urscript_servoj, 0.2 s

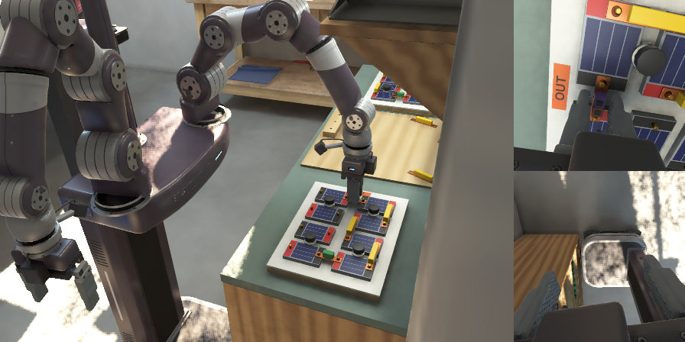R joints 80 -8 31 127 0 31 -1, 101 -422 158, 0 1 -100, -99 -17 0, 94. L joints -3 32 30 85 0 32 2, 476 166 52, 0 0 -100, -1 -100 0, 22. Torso joints 726. Base. Camera 680 -792 782, -37 75 -56, 91 40 -7
servoj([1.4019, -0.1387, 0.5450, 2.2102, 0.0084, 0.5329, -0.0099]) # right
rq_move(0) # right
servoj([-0.0527, 0.5615, 0.5298, 1.4869, -0.0008, 0.5581, 0.0401]) # left
rq_move(195) # left
set_torso([0.726])
set_base([0.000, 0.000, 0.0000])

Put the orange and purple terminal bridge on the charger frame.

servoj([-0.0518, 0.5518, 0.5284, 1.4929, 0.0065, 0.5621, 0.0333]) # left
